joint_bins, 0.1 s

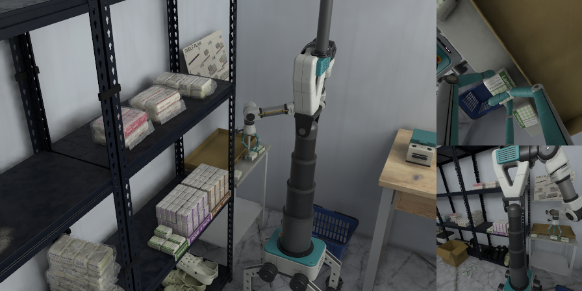R joints 5 30 -31 91 28 -80 92, 424 -299 702, 0 0 -100, 43 -90 0, 68, tips 0 -42 199, -31 -18 157, -38 23 200. Torso joints 532. Base. Camera -547 1926 2117, 41 -77 -49, -89 -46 0

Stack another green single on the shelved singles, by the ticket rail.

128 128 128 128 128 128 128 78 128 128 128 128 128 128 128 128 128 128 128 128 128
